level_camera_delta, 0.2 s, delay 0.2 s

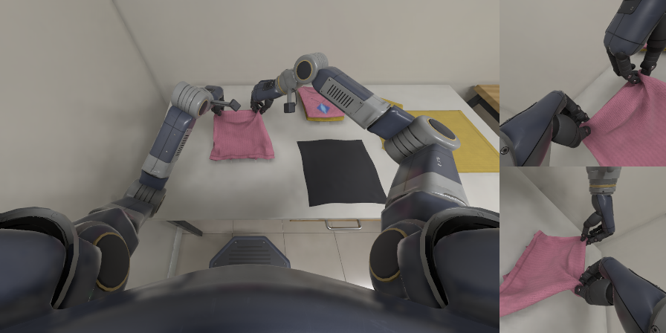R 43 444 499, 0 97 26, -97 -6 23, 0, tips 20 46 124, 20 63 126, 5 55 127, -12 50 122, -28 52 109. L -113 443 498, 0 97 26, -14 25 -96, 0, tips 14 -35 124, 22 -50 126, 2 -49 126, -13 -47 122, -28 -49 109. Base. Head 0 60. Camera 1409, 0 87 50, 100 0 0

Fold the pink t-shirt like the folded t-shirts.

R500499499t500533481i499479492m500486493r500500500l500500500 L500499499500500500500t505465483i496521489m504512493l500500500 B500500500 E500499
